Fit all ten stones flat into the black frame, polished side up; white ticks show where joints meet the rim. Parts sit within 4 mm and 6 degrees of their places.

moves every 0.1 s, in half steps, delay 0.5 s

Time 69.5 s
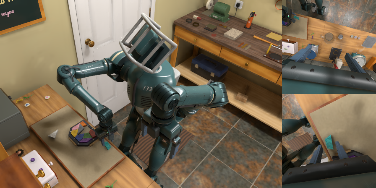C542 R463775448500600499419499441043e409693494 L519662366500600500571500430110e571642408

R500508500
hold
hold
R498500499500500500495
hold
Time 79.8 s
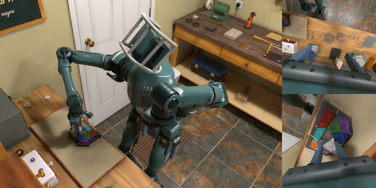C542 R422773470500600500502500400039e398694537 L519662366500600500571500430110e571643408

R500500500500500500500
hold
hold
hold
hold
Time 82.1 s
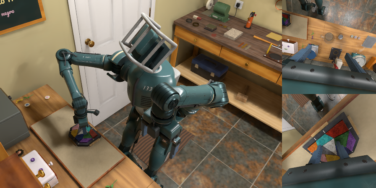C542 R428778471501600500534500406043e398696535 L519662366500600500571500430110e571642408

R489444490500500500540
R484432486500498500540
R482426485500500500540e507466503
R486434486500500500537e507466505
R489452490
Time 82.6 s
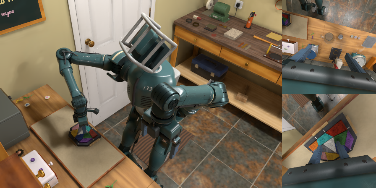C542 R427773470501600500534500406055e398694536 L519662366500600500571500430110e571642408

R492470493
R495482496
hold
hold
hold
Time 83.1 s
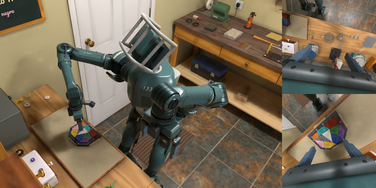C542 R424757467501600500534499406095e400687537 L519662366500600500571500430110e571643408

hold
hold
hold
hold
hold
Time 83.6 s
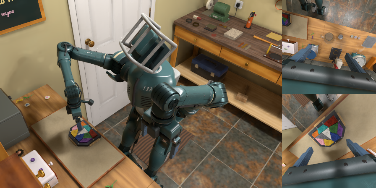C542 R423754466501600500534499406110e400686537 L519662366500600500571500430110e571643408

hold
hold
hold
hold
hold
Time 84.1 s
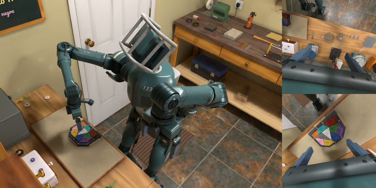C542 R423754466501600500534500406110e400686537 L519662366500600500571500430110e571643408

done
